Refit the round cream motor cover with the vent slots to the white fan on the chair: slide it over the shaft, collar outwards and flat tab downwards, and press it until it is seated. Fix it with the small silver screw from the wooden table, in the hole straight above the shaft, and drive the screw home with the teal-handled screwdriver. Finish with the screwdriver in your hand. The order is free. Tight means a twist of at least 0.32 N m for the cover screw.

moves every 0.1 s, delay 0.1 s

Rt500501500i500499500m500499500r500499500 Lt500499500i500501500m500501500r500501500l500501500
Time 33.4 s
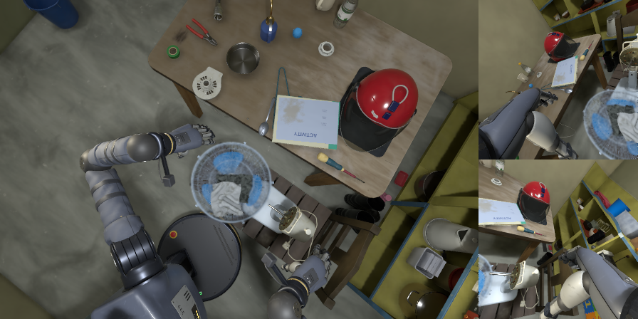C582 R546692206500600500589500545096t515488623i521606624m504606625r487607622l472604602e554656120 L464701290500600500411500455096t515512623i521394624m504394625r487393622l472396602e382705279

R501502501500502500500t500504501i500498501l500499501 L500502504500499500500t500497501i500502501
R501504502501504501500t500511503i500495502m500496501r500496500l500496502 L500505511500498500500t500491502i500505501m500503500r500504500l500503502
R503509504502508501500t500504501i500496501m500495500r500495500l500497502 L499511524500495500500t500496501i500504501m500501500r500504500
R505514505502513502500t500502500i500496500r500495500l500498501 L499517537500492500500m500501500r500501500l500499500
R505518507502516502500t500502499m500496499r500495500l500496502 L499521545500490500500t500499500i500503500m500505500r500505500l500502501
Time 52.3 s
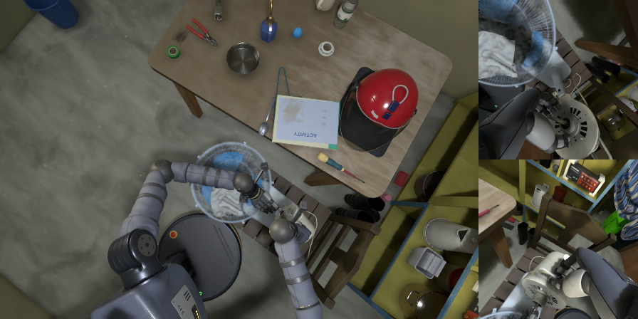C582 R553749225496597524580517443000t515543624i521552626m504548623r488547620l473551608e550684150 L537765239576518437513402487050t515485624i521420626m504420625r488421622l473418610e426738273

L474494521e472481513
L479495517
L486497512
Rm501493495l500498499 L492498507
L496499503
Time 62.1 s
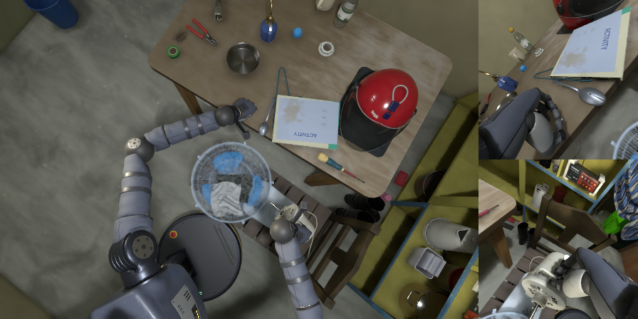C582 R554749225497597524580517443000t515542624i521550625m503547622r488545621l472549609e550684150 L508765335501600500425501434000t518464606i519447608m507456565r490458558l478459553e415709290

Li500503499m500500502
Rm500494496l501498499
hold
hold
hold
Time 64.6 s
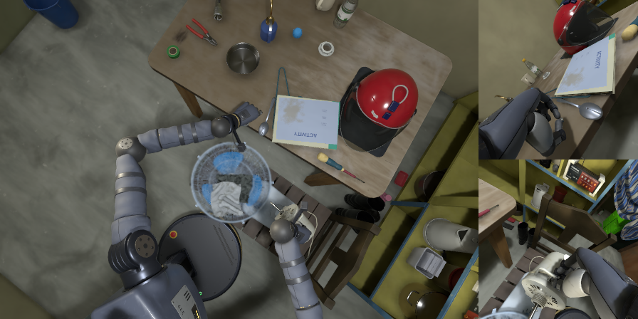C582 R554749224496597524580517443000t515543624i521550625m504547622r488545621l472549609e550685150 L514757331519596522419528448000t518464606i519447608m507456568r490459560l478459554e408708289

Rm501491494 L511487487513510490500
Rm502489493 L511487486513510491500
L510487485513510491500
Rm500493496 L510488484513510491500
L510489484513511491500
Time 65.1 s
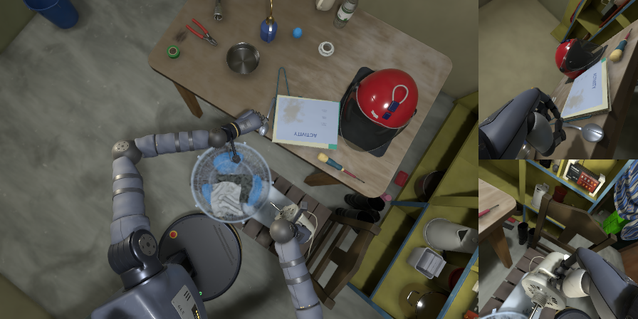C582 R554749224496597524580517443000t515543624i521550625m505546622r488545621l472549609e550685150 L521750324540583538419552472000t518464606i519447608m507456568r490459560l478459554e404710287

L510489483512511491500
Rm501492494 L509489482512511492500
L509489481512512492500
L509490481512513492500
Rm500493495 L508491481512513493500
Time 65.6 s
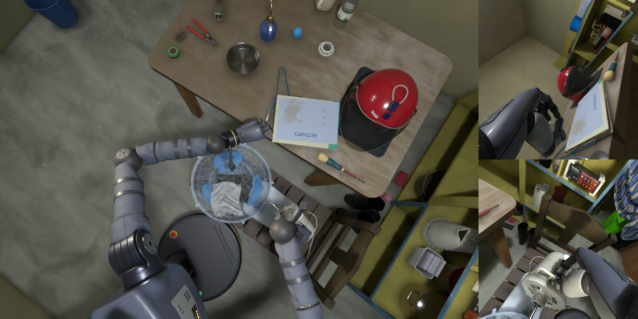C582 R554749224496597524580517443000t515543624i521550625m505547622r488545621l472549609e550685150 L527743315561566545426567503000t518464606i519447608m507456568r490459560l478459554e401720282

L507492480511513493500
Rt502535481m499495497 L507492479511513493500
Rt504536480i498476487m497496498r501495497l508497498 L506493479511513493500
Rt503536480m498497498r501496497l506497499 L506493479511513493500
Rm500494497l503498499 L505495479511514494500
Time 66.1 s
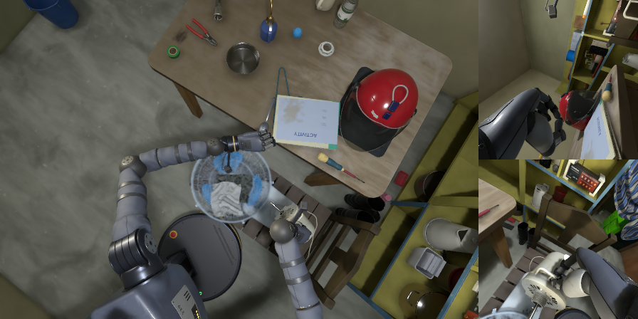C582 R554749224496597524580517443000t516543624i520551625m504547622r488545620l476550609e550684150 L532738303580546539440572536000t518464606i519447608m507456568r490459560l478459554e402730275

Rm501494496l499500499 L505496478511514494500
L505496478511514495500e508509495
L504497478511514495500e508507497
Rr501497498 L503498477511515495500e508504500
L503499477510515496500e509502501
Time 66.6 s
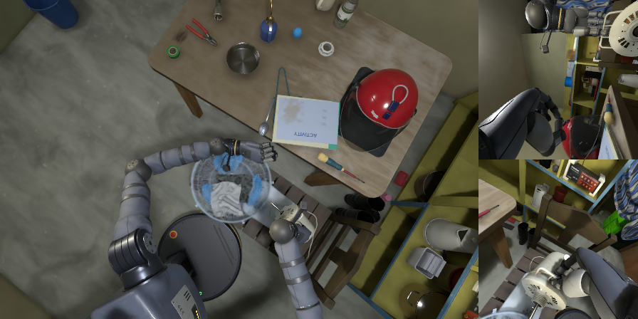C582 R554749225497597524580517443000t515543624i520551625m505547622r488545620l474550608e550684150 L534736292591532527458567561000t518464606i519447608m507456568r490459560l478459554e405734273

Rl499500500 L503499477510515496500
L502500477510516497500
L501502477510516497500
L501502478510516497500
L500504478510516498500
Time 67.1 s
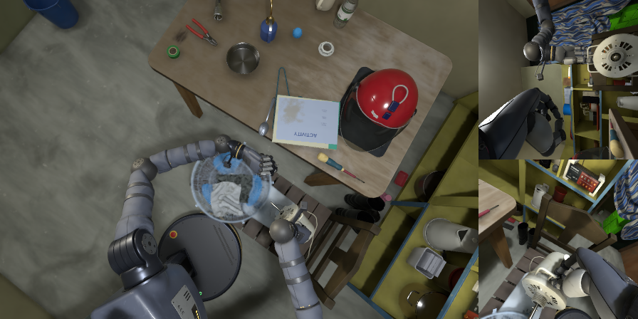C582 R554749225497597524580517443000t515543624i520551625m505547622r488545620l473551608e550684150 L535736279597523505483555582000t518464606i519447608m507456568r490459560l478459554e410734274

L500503478510516498500
L499504479510516498500
L499505479509516499500
Rm500493496r500498498 L499506479509516500500
L498507480510516500500
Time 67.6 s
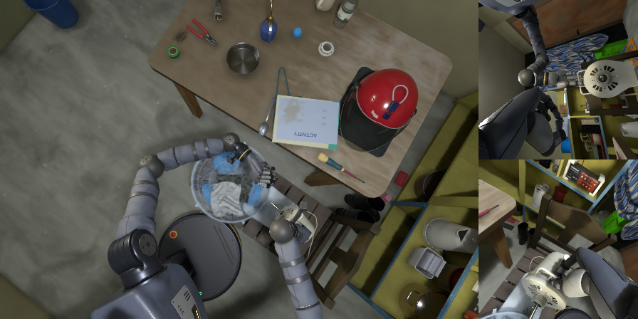C582 R554749225497597524580517443000t515543624i520551625m505547622r488545620l473551608e550684150 L535738267596521480510540591000t518464606i519447608m507456568r490459560l478459554e417733277

Rm501492495l499499500 L497507480510516500500
Rt504535481m502490493r500499499 L497507480509516500500
Rt503532483i499477488r500499500 L497508481509516501500
Rt502531484m501493495 L497509482510516502500
Rt503535481i498476487m500494496l500499500 L496509483510516502500
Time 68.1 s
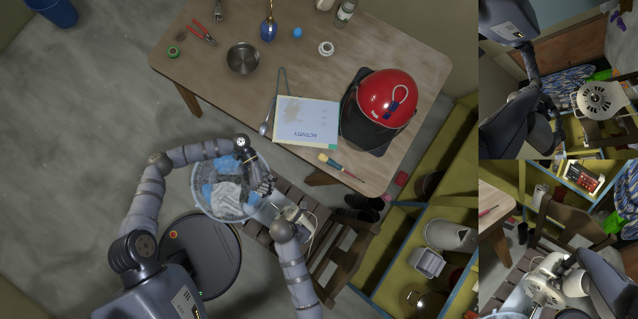C582 R554749225497597524580517443000t516543624i520551625m505547622r488546620l472550608e550684150 L533743256586527457537524590000t518464606i519447608m507456568r490459560l478459554e426730279

Rm499495497r501498499 L496509483509516502500
L497510483509516503500
Ri497475487m499494496l500499500 L500510482509516503500
Rt502535480m501491493 L506512479508513503500
L513513476506510502500
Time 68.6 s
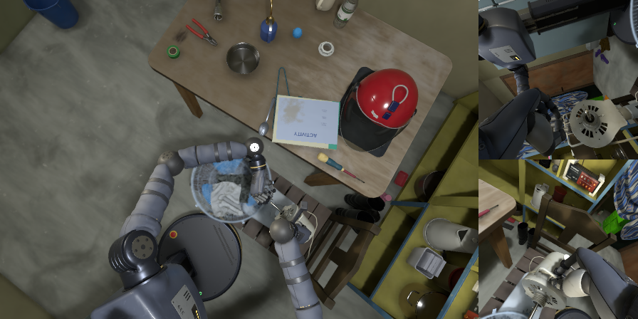C582 R554749225497597524580517443000t515543624i521551626m503547622r488546620l472550609e550684150 L531749246570539440561511578000t518464606i519447608m507456568r490459560l478459554e437728280

Ri497475486m502490492l500498500 L518512477
Rm501491494 L521510479501502500500
L522510481
L521510482
Rm500493495l500498499 L518508484
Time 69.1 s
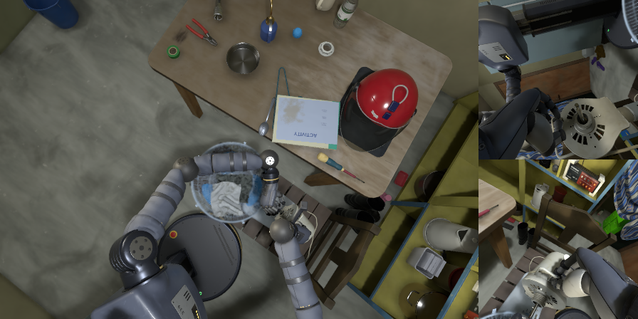C582 R554749224497597524580517443000t515543624i521551625m505547622r488546620l471549609e550684150 L541755234565542437566509574000t518464606i519447608m507456568r490459560l478459554e450730275

L514506487
Rm500494496 L508503493
Rm498498499l501498500 L503501498
hold
Rt504536480m498496498r500497498l508496498
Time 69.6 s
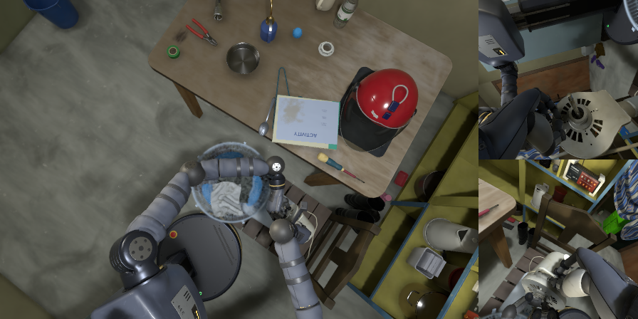C582 R554749224496597524580517443000t516543624i521551625m506548622r488546620l471549609e550684150 L546757230565542437566509574000t518464606i519447608m507456568r490459560l478459554e456732271

hold
L501500500499501499500
Rt503535480m500495497r501498499l500499499 L501501500497503498500
Rl499500499 L502501499497505498500
L502501500497505498500
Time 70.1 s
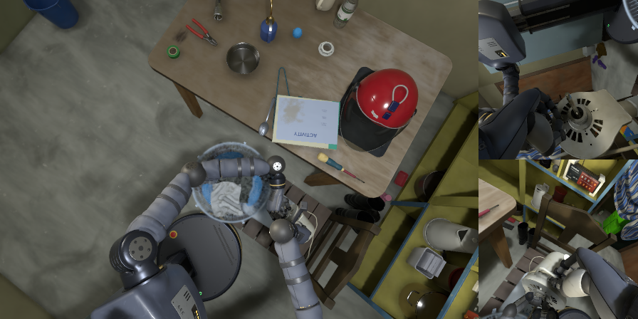C582 R554749224497597524580517443000t516543624i521551625m505547622r488546620l475550609e550684150 L546757230564539434568510572000t518464606i519447608m507456568r490459560l478459554e457732270

L503501499497505498500
L502502499497504498500
hold
hold
hold
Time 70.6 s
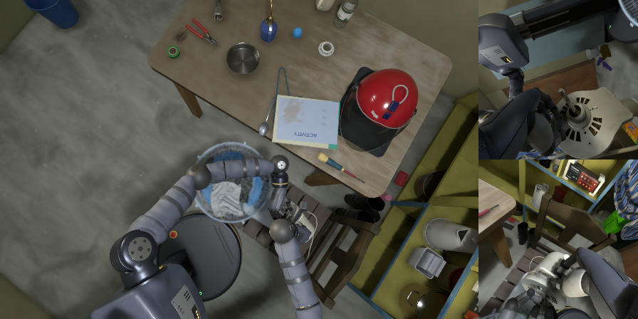C582 R554749224497597524580517443000t516543624i521551625m505547622r488546620l474551609e550684150 L547758229561534428573511567000t518464606i519447608m507456568r490459560l478459554e462731268

Rm500494496r500498499l500499499 L501500501
hold
L502500499
L502500498
L502500498
L502500498
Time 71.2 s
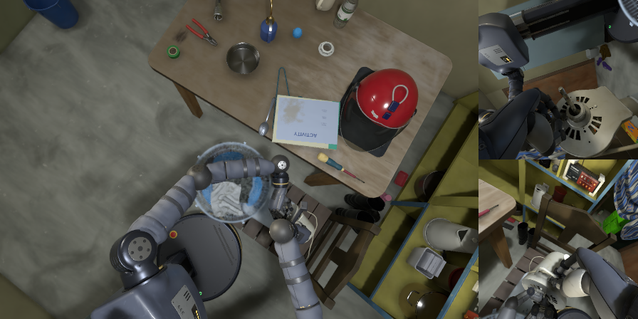C582 R554749224497597524580517443000t516543624i521551625m505547622r488546620l473551608e550684150 L548758229561534428573511567000t518464606i519447608m507456568r490459560l478459554e462731267

L502501498
L502501498t500498500r500500501l501501501
hold
Rl500499500 Lt500498499i500502499l501500500
Lt500497499r500500499
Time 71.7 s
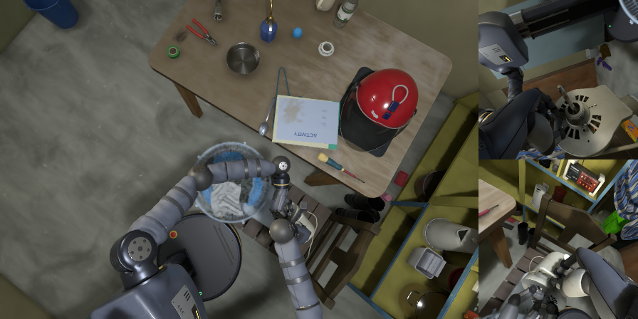C582 R554749224497597524580517443000t516543624i521551625m505547622r488546620l473551608e550684150 L549758228561534428573511567000t518462606i519449607m507456568r490459560l479460555e463731267

Li500503499m500500499l500499499
R500500500 Lm500500498r500499498l500500498
Ll500500498
Lt500497499l500500499
Lm500500499r500500499
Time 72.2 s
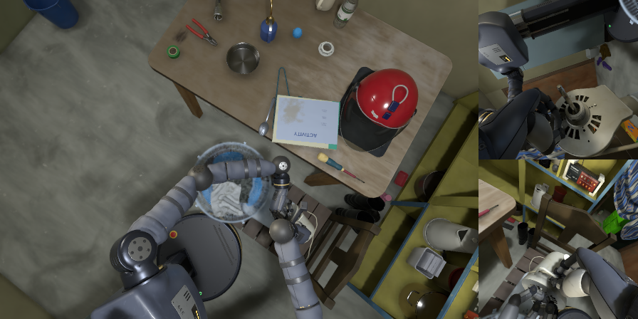C582 R554749224497597524580517443000t516544624i521551625m505547622r488546620l473551609e550685150 L548758228561534428573511567000t518461606i519449607m507456566r490458559l478460553e463731267

hold
Lt500498499i500502499
Lm500500501r500500501l501500501
Lm500500502r500500502
Ll501500502
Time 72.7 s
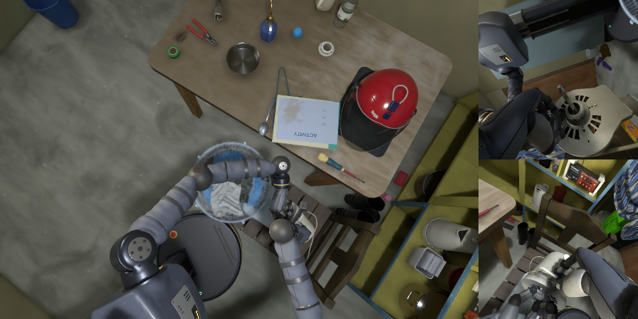C582 R554749224497597524580517443000t516544624i521551625m505547622r488546620l473551609e550685150 L548758228561534428573511567000t517461606i519449607m507456566r490458559l479459553e463731267

Lm500500502
hold
Lt500499499i500501499
Lr500501500
Rt502535480m500493495
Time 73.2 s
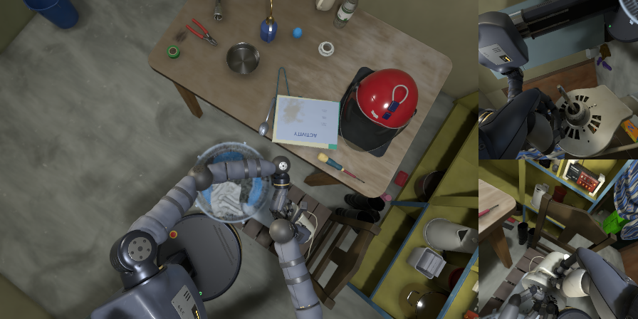C582 R554749224497597524580517443000t516544624i521551625m505547622r488546620l473551609e550685150 L548758228561534428573511567000t517461606i519449607m507456568r490458560l479459555e463731267

hold
Lt500498500i500502499
Rt503531484i497479489m498496498l503498499
Rt501514495i499491496m499498499r500499500l501499500 L496499504
Rt500499500i500501500m500501500r500501500l499501500 L490497509
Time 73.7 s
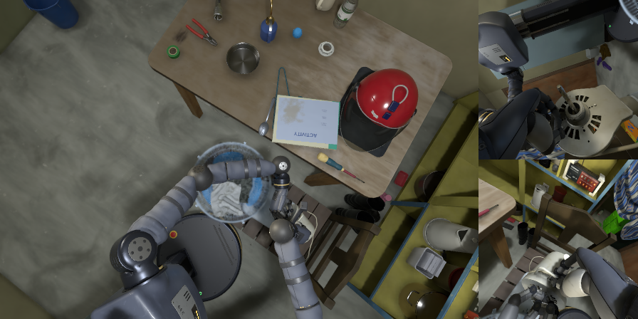C582 R553749224497597524580517443000t517544624i522551625m507547622r488546620l473551608e550685150 L548758228561534428573511567000t517461606i519449607m507456568r490459560l479459555e463731267

Rt500498500i500502500m501502500r500502500l499502500 L482494516
Rt500501500i500499500m500500499r500500499l499500500 L476491522
Rt499500500i499500500m500501500r500501500l500501500 L470486527
Rt499499500i500502500m501502500r500502500l500503500 L467481530
Rt499489500i500512499m501511501r500518502l500514500 L472482525
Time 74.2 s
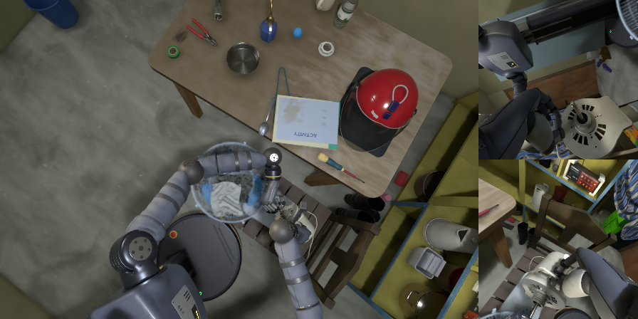C582 R553749224496597524580517443000t517541625i521553626m506549622r488547620l473552609e550685150 L537753239561535429573510568000t517461606i519449607m507456568r490459560l479459555e450729276

Rt499492500i500512500m500514503r500510501l499509501 L481488517
R501495498t499491500i499513499m498515502r500511501l499510500 L491493508
R501490497t499498500i499502500m499506502r500503500l500503500 L497497503
R500484496t499491500i500506500m498510501r500510500l500510500
R500482495t500491500m499506501r500510500l501509500
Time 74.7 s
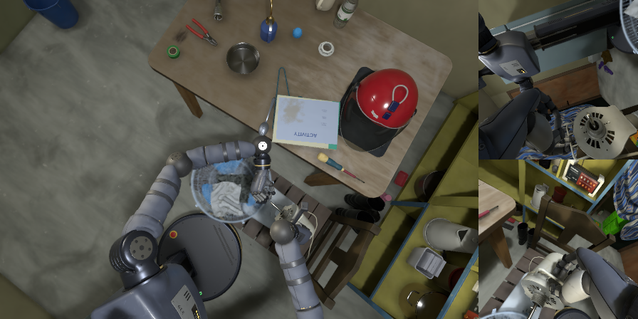C582 R554746224496597524580517443019t515531625i521566625m506565625r488562622l472565609e550682149 L529748245561534428573511567000t517461606i519449607m507456568r490459560l479459555e445727279

R500486496m498505500
Rr500504500
Rl500501500
hold
hold
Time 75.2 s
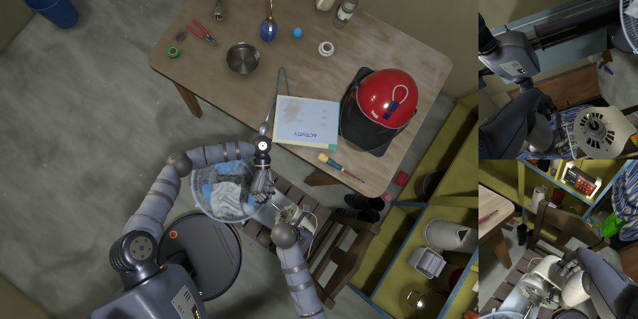C582 R554742223496597524580517443033t515523624i521571625m504571625r488572622l473574609e551680148 L529748245561534428573511567000t517461606i519449607m507456568r490459560l479459555e445727279

Lt501501502i500500501m499501502
Lt501512512i498485514m499500518r500500501
Lt499530518i499465519m498486542r500500502l500501501
Lt499544515i502454515m498454553l500500502
Lt499538506i506463504m500445539r500500502l500500503
Lt499523499i506482498m502457515r500500502
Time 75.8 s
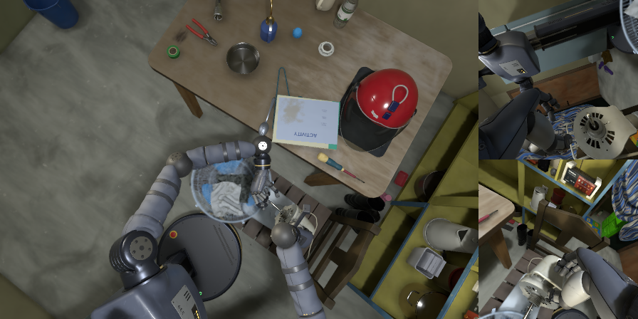C582 R554742223496597524580517443033t515523624i521571625m504571625r488572622l473574609e551680148 L529748245561534428573511567062t517496626i519408627m504431619r490459562l479460556e445727279

Lt498510498i504491498m502480501
Lm501487499r500500502l500501501
hold
Li500499500r500500502l500501501
Lr500501501
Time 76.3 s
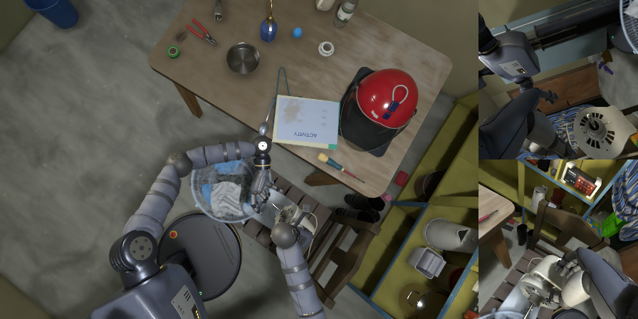C582 R554742223496597524580517443033t515523624i521571625m504571625r488572622l473574609e551680148 L529748245561534428573511567096t515512623i524394624m506394625r490459565l478461559e445727279

R500499500 Lt500495501i500505501m500503500r500501501
R502493498500498500500 L503499500499498500500t500494502m500502501
R503484495500496501500i500501500m500501500 L507496501498495500500t500490503i500506502m500505501r500500498l501500499
R505474491499491503500 L513493502495491500500t500498501i500501500m500501500r499500500l500500501
R506466487498486505500t500499500r500501500l500501500 L519489502493488500500t500496501i500503501m500502500l501500500
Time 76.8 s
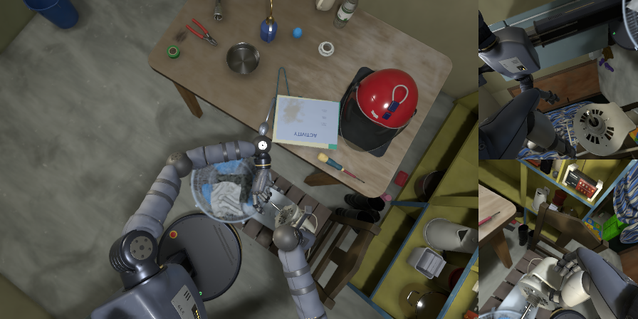C582 R555736221493597523584518448034t515523624i521572625m504571625r488572622l473574609e552677144 L533747246566532432568513572091t515504625i524399626m506398626r490460565l479461559e445728278

R507465486498483506500 L523488503492485500500t500495501i499504501m500502500r500499498l500499498
R506469487497482506500t500498500i500501500m500501500r500502500l500502500 L525487503492484500500t500503499i500495498m500501499r500500501l500500501
R504475488497482506500t500499500r500501500 L524487504491484500500t500503499m500500499r500500501l500500501
R504478489498482506500t500499500i500501500m500502500r500501500 L523487505491484500500t500499500i500495499m500502500r500500499l501500500
R504480489498483506500t500499500m500501500 L523488506490484501500t500501499i500498498r500500501l501500500
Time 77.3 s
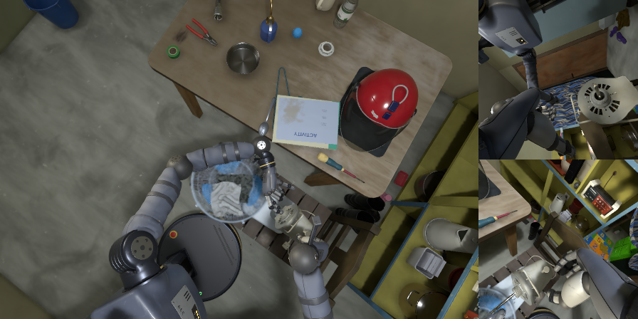C582 R557721214478596515593525473036t515521624i521573625m504572625r488573622l473575609e555670135 L545740248581524446548525584090t515505625i523402627m506398625r490460566l479461559e444730277

R503482490497483506500t500498500i500501500m500501500r500501500l500501500 L522488507490484501500t500498500i500497499m500503500r500500499
R503484490497482506500 L521488508490485501500t500502499r500500501l500500501
R503484491498482506500i500502500m500501500r500502500l500502500 L520488509489485501500t500499500i500499500
R503485491498482506500t500499500r500501500 L520488509489485502500t500495501i500504501m500502501r500500499l500500499
R502486490497482506500t500499500m500502500r500502500 L520490508489486502500t500497500i500504500m500504500r500500501l500501500
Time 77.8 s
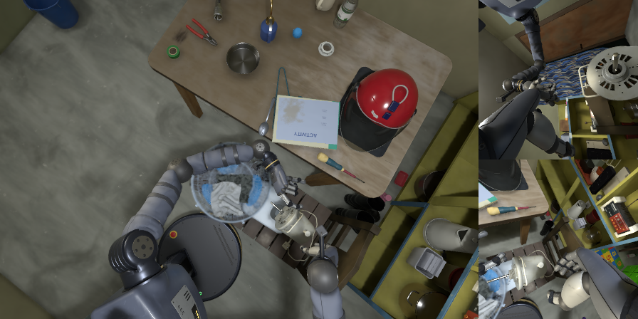C582 R558712208465593502593535503039t515520624i521574625m504574625r488575622l473577609e556667127 L557734253593518467523542588088t515504625i523399626m506402625r490460566l479461559e444734274

R502486490497482506500r500501500 L519490510488486502500i500503499
R503486491498483506500t500498500i500501500r500501500l500501500 L518491511488486503500t500499499i500502499m500504500r500500501l500500501
R502487491498483506500 L517491511488487503500i500503499m500502500
R501487491498483506500m500501500r500501500 L516492511488487503500t500497500i500501500m500503500r500500499l500499500
R501489493498486504500 L515493512487487503500t500498500i500502500r500500499
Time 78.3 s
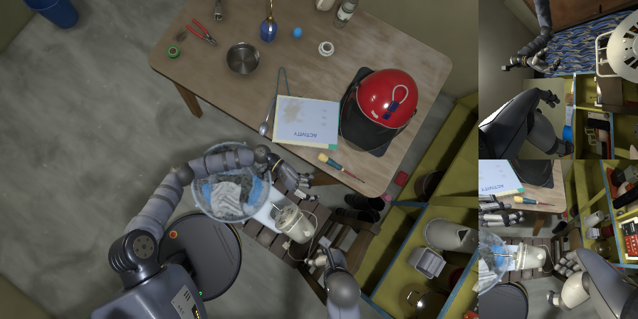C582 R559705203457589484584546530043t515518624i521576625m504576625r488576622l473578609e557665123 L567729260597518487499561579079t515500624i523406625m506407625r490460566l478461560e445737271

R501492495498491503500 L515493512487488503500t500496500i500503500
R501496498499495502500 L515494512487488503500t500499500i500503500m500502500r500500501
L514496512487488504500t500498500r500500501
L513497512487488504500t500493501i500504501m500505500r500500498l501500498
L512497512487488504500t500499500i500502500m500501500r500500499l501500500
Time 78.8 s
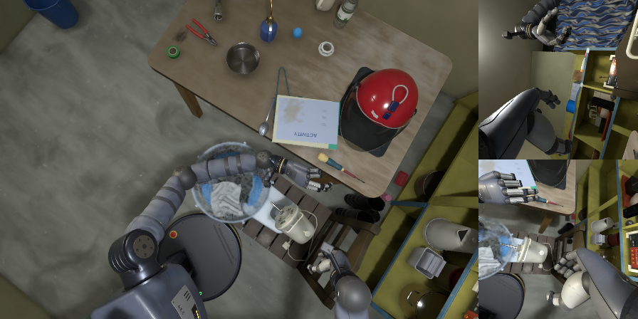C582 R559702201455587478577550539044t515517624i521576625m504577625r487577622l473578609e557665123 L575726267597524503479577560072t515496624i523408625m506410625r490460566l478461560e447740267

L511498512486489504500t500495500i500504500m500502500r500500499l500500499
L511500512486489505500t500499500i501504500m500503500r500500501l500500501
L511501512486489505500t500499500i500501500m500502500
L511501512486489505500i500502500
L510502512486490505500t500499500m500501500
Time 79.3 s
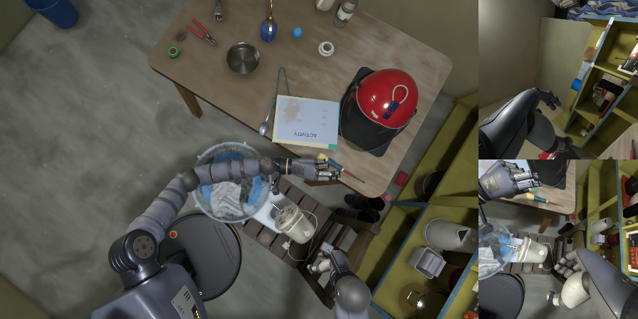C582 R559702201455587478577550539044t515517624i521576625m504577625r487577622l473578609e557665123 L581726274593535515462587532064t515492625i524413625m506414625r490460566l479461559e450740266

L509503511486490505500t500495500i500503500m500503500r500500498l500500498
L508504511486490505500t500497500i500504500m500504500r500500501l500501500
L508504510486490505500i500502500m500502500r500499500
L507506509486490505500i500501500m500501500r500500501l500500501
L507506509486490506500t500499500i500501500m500501500
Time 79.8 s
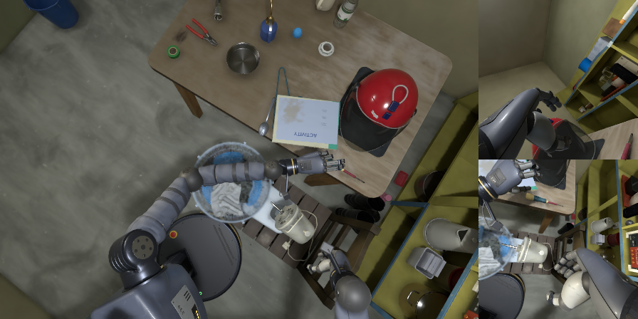C582 R559702201455587478577550539044t515517624i521576625m504577625r487577622l473578609e557665123 L585729280585548521451587501057t515489625i523417625m506417625r490460566l478461559e453738266

L506508508486490506500t500494500i500503500m500504500r500500498l501499498
L506508509486490506500t500496500i500505500m500505500r500500501l501500500e509491504
L506509507486491506500t500501500i500501500m500501500r500500501e510491503
L505508508486491506500t500496500i500503500m500503500r499500500e511492501
L504510506485491507500t500499500m500502500r499500500e511495498
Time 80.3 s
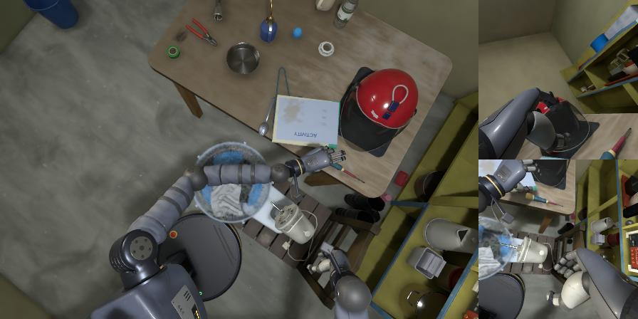C582 R559702201455587478577550539044t515517624i521576625m504577625r487577622l473578609e557665123 L588734284576562520444577470051t515486625i523420625m506421625r490460566l479461559e458735267

L504510505485491507500i500502500m500502500r500500499e512495498
L504511503486492507500t500499500i500501500m500502500r500500501
L504511503486492507500t500497499i500501500r501500500
L503511503486491508500t500498500i500502500
L502511502486491508500t500497500m500502500
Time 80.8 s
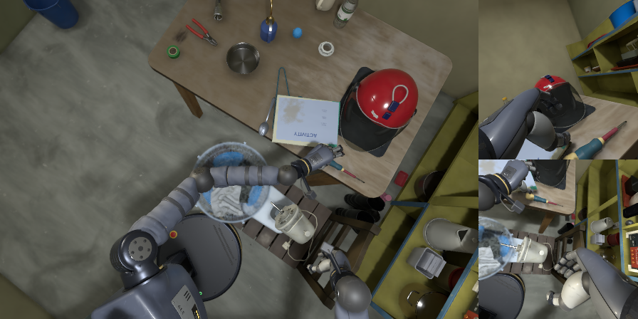C582 R559702201455587478577550539044t515517624i521576625m504577625r487577622l473578609e556665123 L590741287563577511443555440043t515482624i523423625m506424625r490460566l479461559e466732264

L501512501486492508500t499500500m500501500
L501513500486492508500
L502515500486492508500t500501500
L502520500487493508500
L501521500491495506500
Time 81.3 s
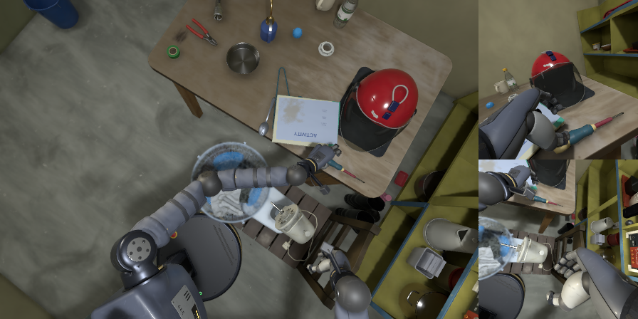C582 R559702201455587478577550539044t515517624i521576625m504577625r487577622l473578609e557665123 L591750286550587498446529421042t515482625i523424625m506425625r491460566l479461559e474729261

L500520500495497503500
R499500500 L499513500
L499505500
hold
hold
